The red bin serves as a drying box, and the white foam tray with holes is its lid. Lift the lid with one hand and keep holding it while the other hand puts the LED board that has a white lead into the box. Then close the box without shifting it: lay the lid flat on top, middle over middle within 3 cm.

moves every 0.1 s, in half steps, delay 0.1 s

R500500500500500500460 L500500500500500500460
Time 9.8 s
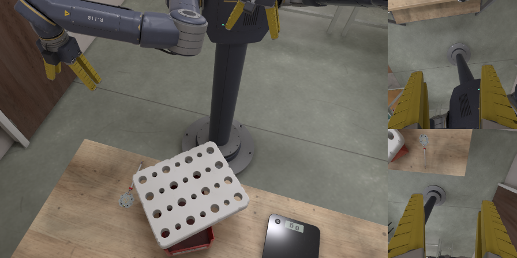C557 R410662395500600500405500531110e493624402 L543642428500600500405500531110e627602418

R501504498500500500460 L499506495498498503460
R502508497500500500460 L499514486496496507460
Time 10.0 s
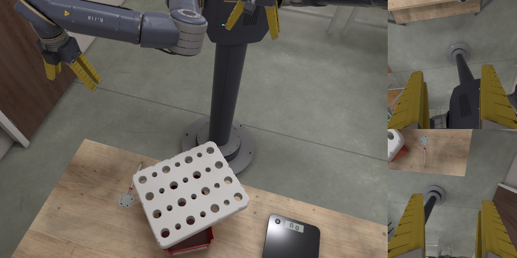C557 R410662395500600500405500531110e493624402 L543642428500600500405500531110e627602418

R504516493 L500526472492492514500
R509526489502500501500 L499538460489488522500
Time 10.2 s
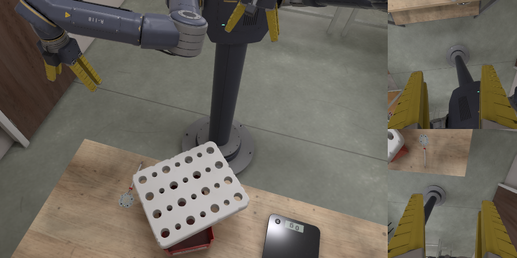C557 R410663394500600500405500531110e494625402 L543644426497600498404497529109e628604417

R512538484 L498548450486484527460
R515548479503500502500 L498554445486482531470
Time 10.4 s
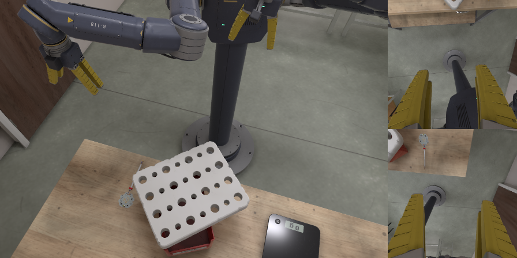C557 R412666393500600501405499531110e494627401 L542649422488599494404490525087e631609416

R513556478503500502460 L497556442485480533500
R518562474503500502460 L498558441487480534500
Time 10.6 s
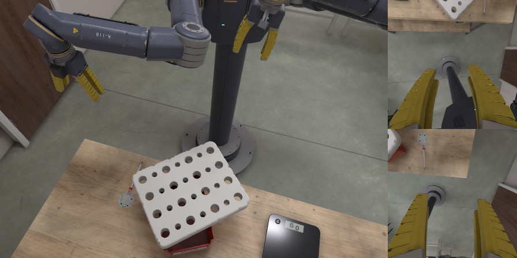C557 R413672391499600502405498531091e496633400 L542654416478597487404481519064e636617414

R519566472502500501460 L497558440487482534500
R519568472502500501460 L498556441488482535500e551608496
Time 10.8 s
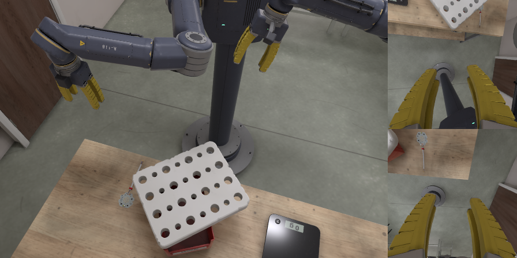C557 R415678388498600503405497531065e498639399 L542660410468593481406470513064e642626412

R518566474503500502468 L498556441488484535500e549614499
R519566472 L498558441490484536500
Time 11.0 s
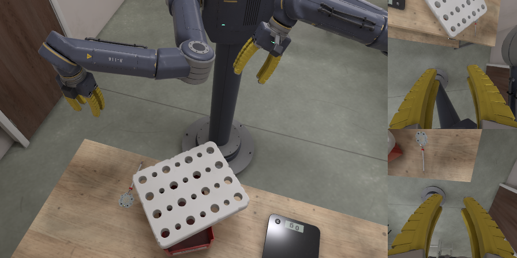C557 R417685385498600504405497531037e499646399 L542666404458587475409459509064e647637412

R519566472502498501500 L498558441490484536500
R518566474503498502500 L498556441492484537500
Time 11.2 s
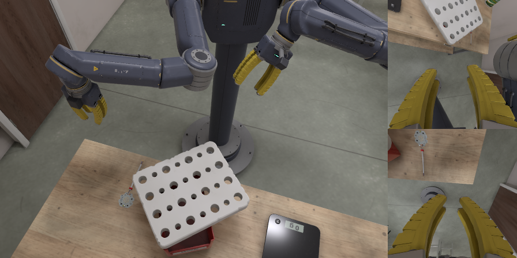C557 R419692382497600505405496531027e501653398 L541672397449580470415448506064e652649412

R518566474503500502500e514558504 L498556441492486537500
R518566471503500502500 L498556441493486538500
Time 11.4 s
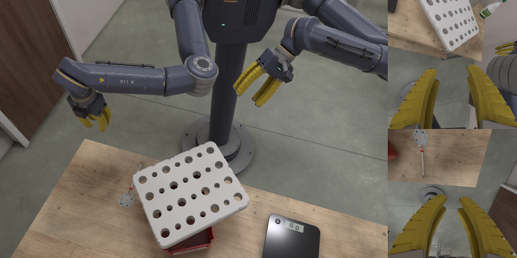C557 R421699379496600507405494530027e502660398 L541678391441573465422437502064e656661414

R519566472 L497556442492486540500
R519566472502500501500 L496556441492488540500
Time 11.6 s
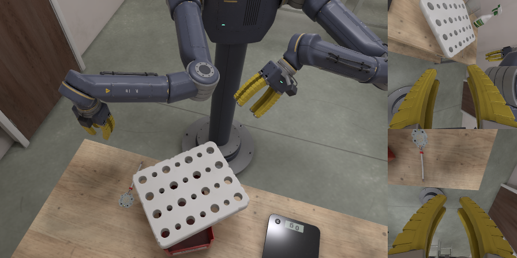C557 R422706376496600508405493530027e504666399 L541684385433563461431428500064e660673417

R518566474502500501500 L498558441494490541500
R518566474503500502500 L499558439495490539500
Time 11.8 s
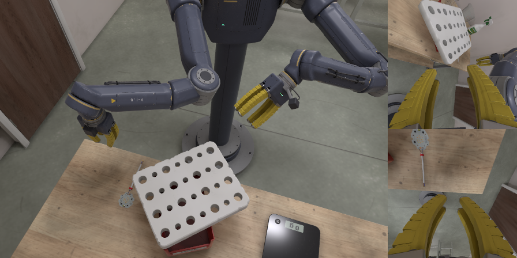C557 R424711374496600509405493531027e504672400 L540688381428555457439421500064e662687422

R519566472 L499558439495490539500
R520564470502500501500 L498556441496492542500
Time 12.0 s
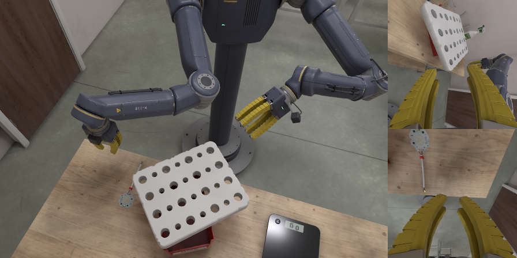C557 R427720371495599511405492530027e505679401 L540695373422542454454411499064e662699427

R518556471502500501500 L496558444496494542500
R519548472502500501500 L495558446497494540500
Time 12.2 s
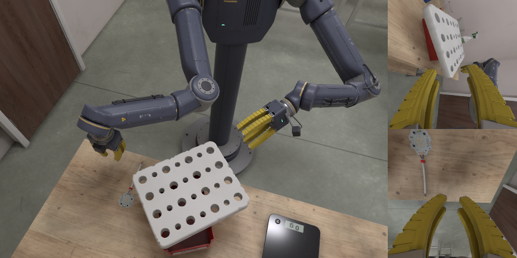C557 R428726368495599512405491530027e505685402 L540701367418530452467406498064e661710432

R517538475501500503500 L491558453497494540500
R514528480 L488554462496496537500
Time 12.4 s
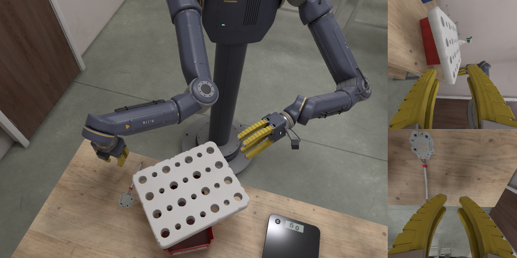C557 R430731365494599513405490530027e504689403 L539707361415518450480402499064e658719437

R511516486500498500500 L487546476497498528500
R506508490 L489532484498498520500
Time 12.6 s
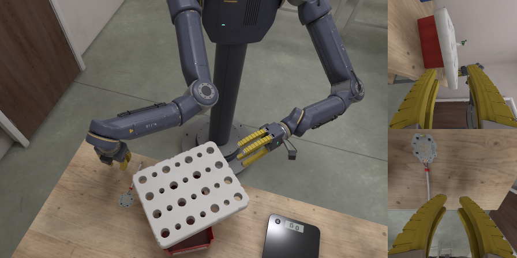C557 R432734363493599513405489530027e504692404 L538713358414506449493400500064e656725441

R504502493500500500500 L494520491500498512500
hold
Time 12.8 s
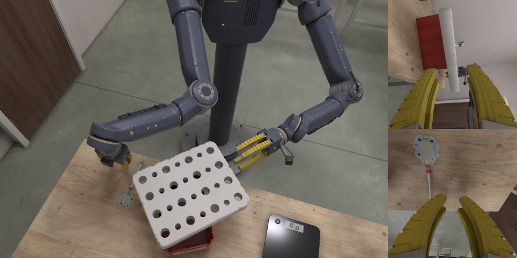C557 R432734362493599513405490529027e504692405 L537716357414501449499400500064e655726441

hold
hold
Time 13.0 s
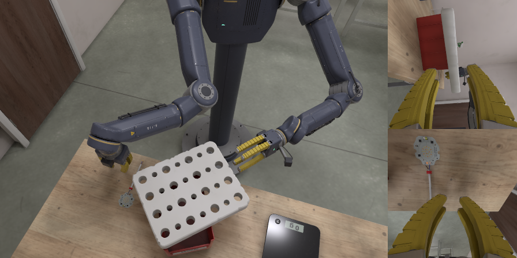C557 R433734362493599513405489530027e504692405 L537716357414500448500400500064e654726441

L490500494
L478500487
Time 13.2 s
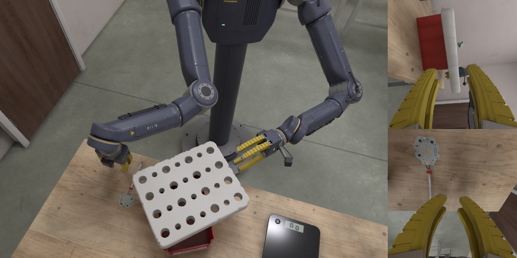C557 R433734362493599513405489530027e504692405 L537716357414500448500400500064e654726441

L461500479
L450500470
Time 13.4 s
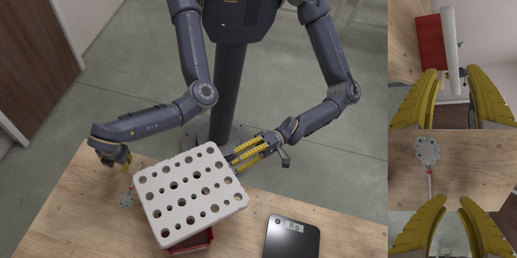C557 R432734362493599513405489530027e504692405 L534716355414500449500400500064e652726440

L447500468500498500500
L451500468
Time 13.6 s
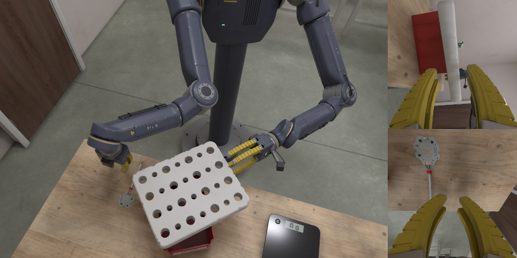C557 R433734362493599513405489530027e504692405 L528716352414500449500400500064e647727437

L464502478
L479500485
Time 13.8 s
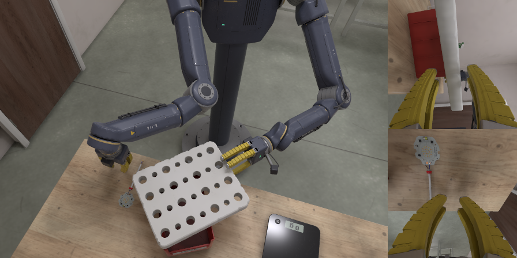C557 R433734362493599513405489530027e504692405 L523716349415500448500400500064e641727434

L490502494
L498500496
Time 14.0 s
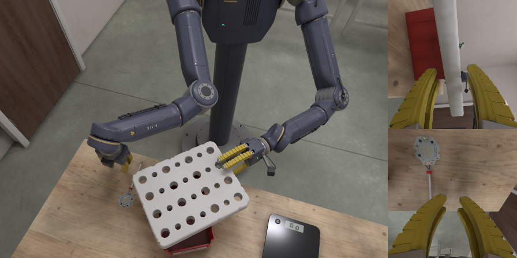C557 R433734362493599513405489530027e504692405 L521716348415500448500400500064e638727433

hold
L500500500500500500460
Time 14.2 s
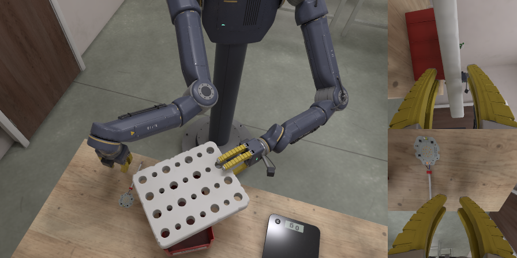C557 R433734362493599513405490530027e504692405 L521716347415500448500400500064e638727432

L500500500500500500460
L500500500500500500460
hold
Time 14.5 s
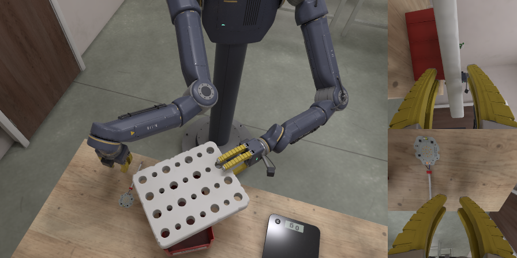C557 R432734362493599513405490530027e504692405 L521716347415500448500400500064e638727432

hold
L500500500500500500462
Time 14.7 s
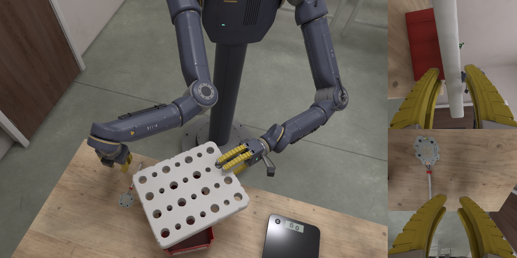C557 R432734362493599513405490530027e504692405 L521716347415500448500400500048e638727432

hold
hold
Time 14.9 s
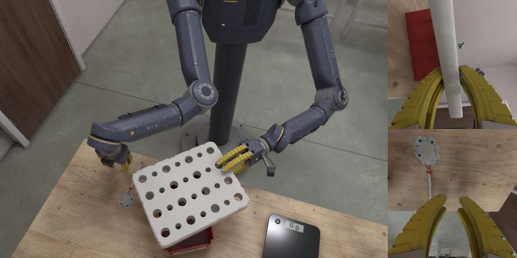C557 R432734362493599513405490530027e504692405 L521716347415500448500400500028e638727432

hold
hold
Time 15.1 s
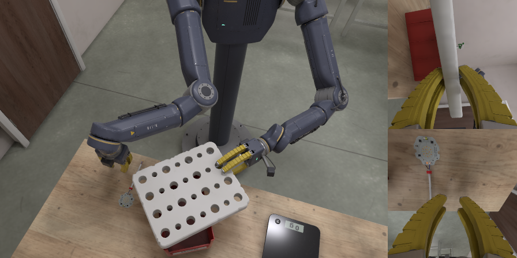C557 R432734362493599513405490530027e504692405 L521716347415500448500400500026e638727432

hold
hold
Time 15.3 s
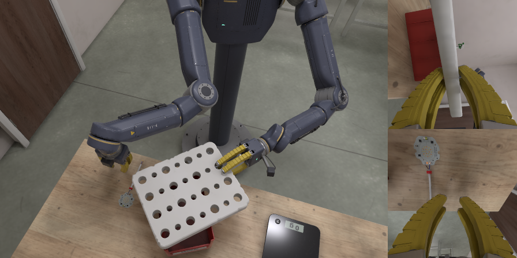C557 R433734362493599513405490530027e504692405 L521716347415500448500400500024e638727432

hold
hold
L500492500
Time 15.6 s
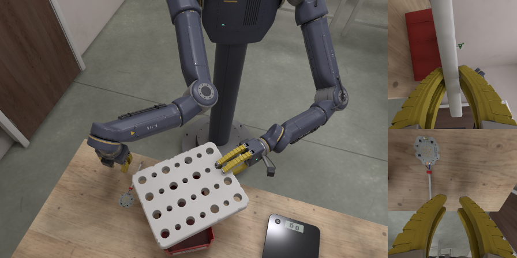C557 R433734362493599513405490530027e504692405 L521716347415500448500400500024e638727432

L502482501
L503466502
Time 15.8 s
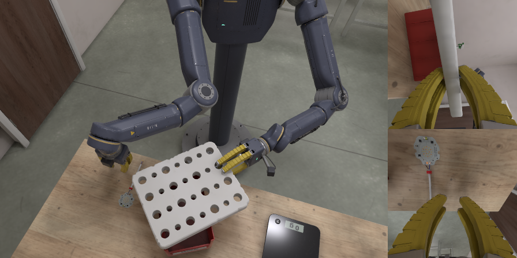C557 R433734362493599513405490530027e504692405 L521715347415500448500400500024e638727432

R503500499 L508454502
R512500496 L524452507
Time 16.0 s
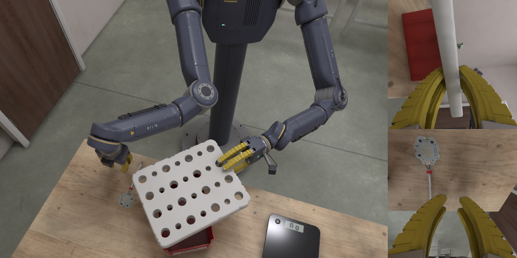C557 R433734362493599513405490530027e504692405 L522712348415500448500400500024e638727433

R525500489 L544458512
R546500481e528494503 L571472522
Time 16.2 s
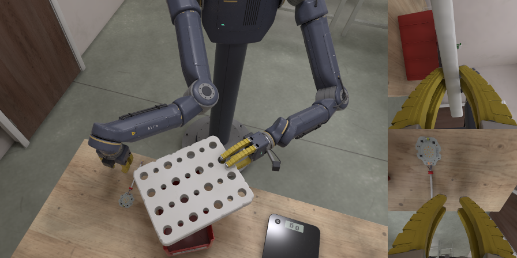C557 R434734361493599513405490530027e505692405 L525707348415501448500400500024e639727433

R559500475 L590486529
R559500475 L606494534499502502500e606468541
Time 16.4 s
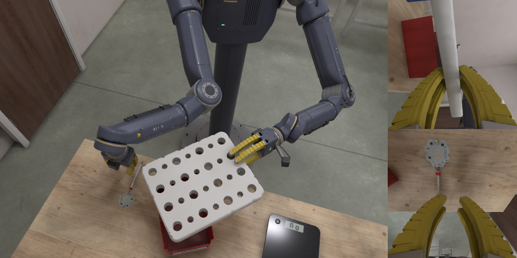C557 R439734359493599513405490530027e507692405 L533704351415501448500400500024e645726434

R547500480 L609496533
R528500489 L610498534
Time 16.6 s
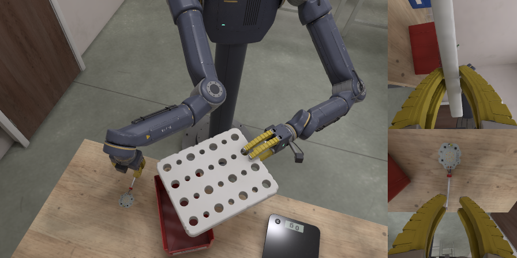C557 R445734356493599513405489530027e511692406 L544704354415500448500400500024e656723439

R512500496 L610496534
L609496533
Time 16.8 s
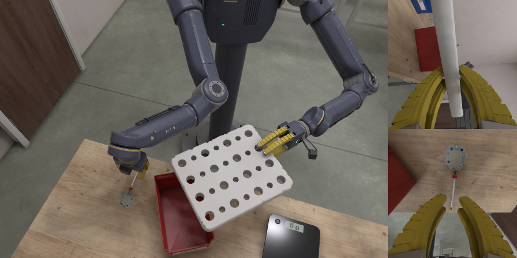C557 R448734355493599513405489530027e513692406 L556704358415500448500400500024e667718444

L602496531
L584498527
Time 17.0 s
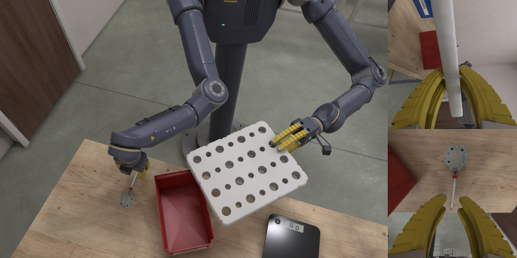C557 R448734355493599513405489530027e513692406 L567703361414500448500400500024e676715450

L565498520
L538500511
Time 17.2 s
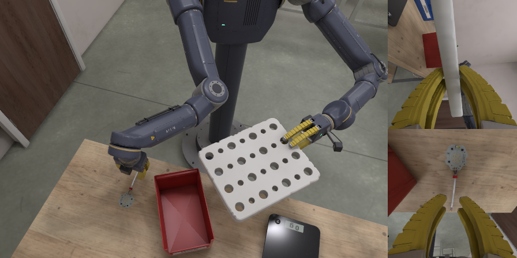C557 R448734355493599513405490530027e513692406 L575703364414500448500400500024e680716458

R500500500 L519500504
hold
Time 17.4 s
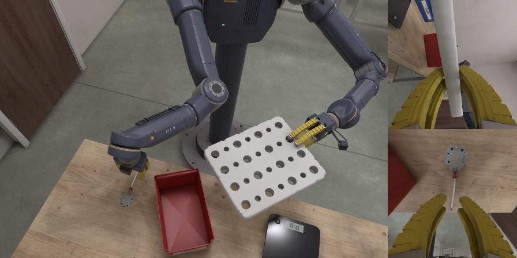C557 R448734355493599513405490530027e513692406 L579703365414500448500400500024e682717461

hold
hold
R500510500
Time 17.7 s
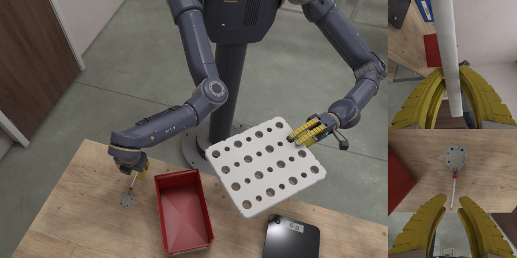C557 R448734355493599513405490530027e513692406 L579703365414500448500400500024e682717462

R499524502
R498542503
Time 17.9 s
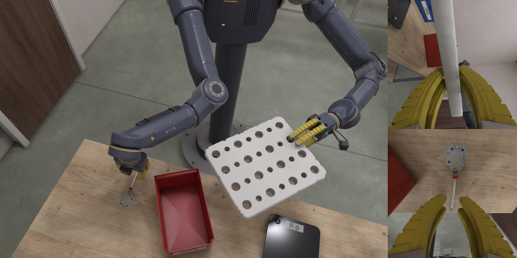C557 R448736355493599513405490530027e513692406 L579703365414500448500400500024e682717462

R496552502
R496554502
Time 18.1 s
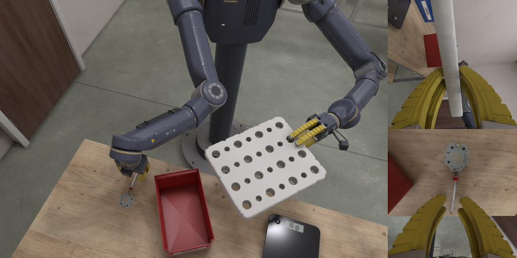C557 R447740356493599513405489530027e512695407 L579703364414500448500400500024e682717462

R496546502
R496532502
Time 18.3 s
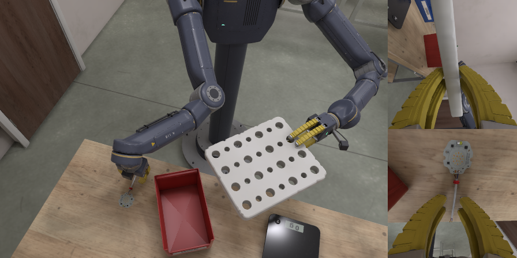C557 R447746356493599514405489530027e511699409 L579703364414500448500400500024e682717462

R497520501500502500486
R497512501
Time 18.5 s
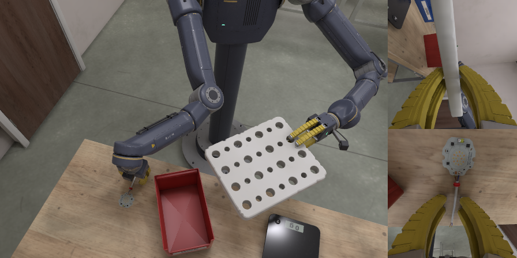C557 R447748356493599513405490530027e510702410 L579703365414500448500400500024e682717462

R497516501500500500473
hold
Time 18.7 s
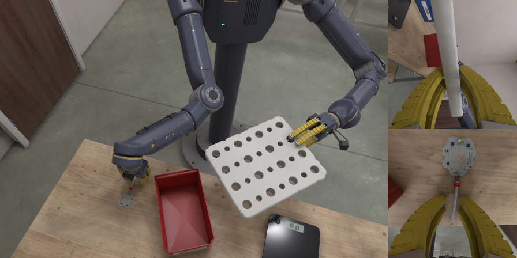C557 R447749356494599513405490530024e510702410 L579703365414500448500400500024e682717462

hold
R491510504502502504500
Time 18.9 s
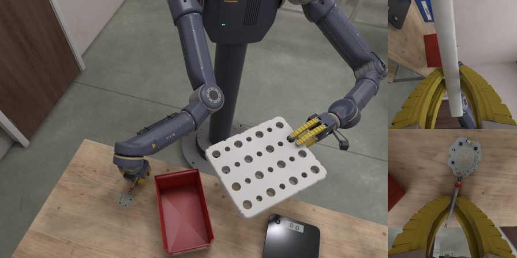C557 R448749355494599512405491529003e510702410 L579703365414500448500400500024e682717462

R493510503 L500500500
hold
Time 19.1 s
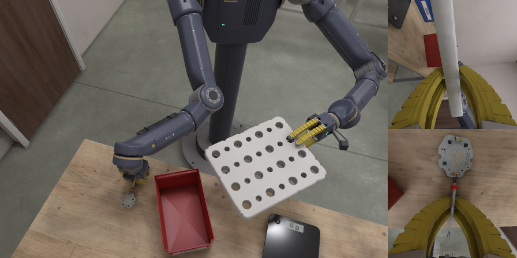C557 R447750356493599512405490530000e510703410 L579703365414500448500400500024e682717462

L500500500
hold
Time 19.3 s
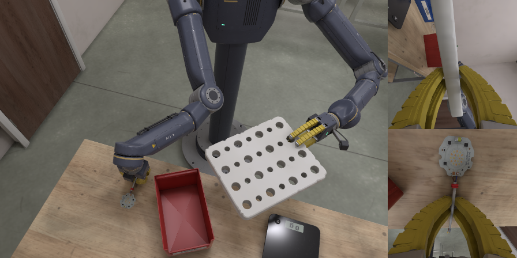C557 R447750356493599512405490530000e510703410 L579703365414500448500400500024e682718462

hold
R496508502502502501524
hold
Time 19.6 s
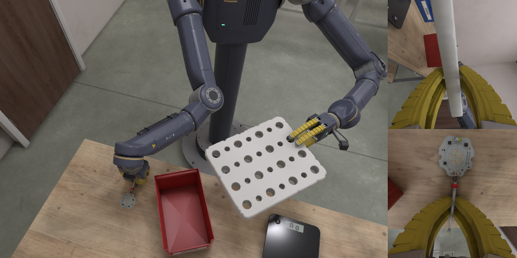C557 R447750356493599512405490530000e510703410 L579703365414500448500400500024e682717462

hold
hold
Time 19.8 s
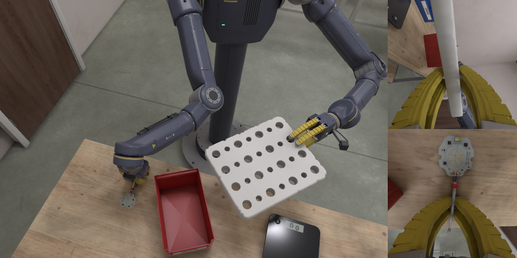C557 R447749356493599512405489530005e510703410 L579703365414500448500400500024e682717462

hold
R510512499 L500500500
